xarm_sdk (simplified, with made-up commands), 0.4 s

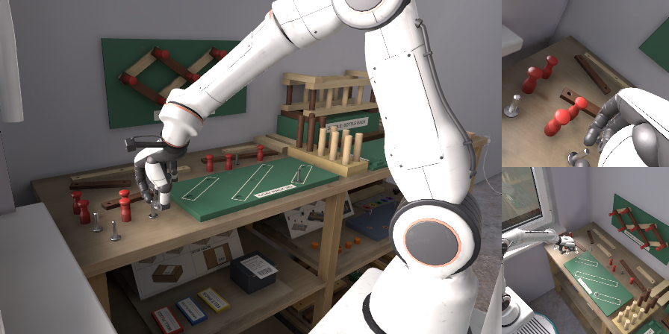R 678 65 29, 0 0 -100, 97 -22 0, 11, tips 24 43 155, 25 89 157, 9 62 105, -14 57 94, -30 55 84. Base. Camera -38 579 444, 59 -74 -34, -77 -63 3
arm.set_servo_cartesian([677.6, 65.2, 29.2, -179.8, 0.0, 77.1])
arm.set_gripper_position(67)
arm.move_thumb(24.3, 43.5, 154.6)
arm.move_index(25.1, 89.2, 157.1)
arm.move_middle(9.3, 61.9, 105.5)
arm.move_ring(-13.9, 57.5, 93.7)
arm.move_little(-30.2, 55.3, 84.3)
base.move(0.0, 0.0, 0.0)

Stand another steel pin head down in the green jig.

arm.set_servo_cartesian([677.2, 65.1, 23.6, -180.0, 0.0, 77.1])
arm.set_gripper_position(48)
arm.move_thumb(24.3, 46.5, 154.6)
arm.move_index(25.1, 86.2, 156.1)
arm.move_middle(9.2, 62.0, 105.7)
arm.move_ring(-13.9, 57.1, 93.5)
arm.move_little(-29.8, 54.9, 84.1)
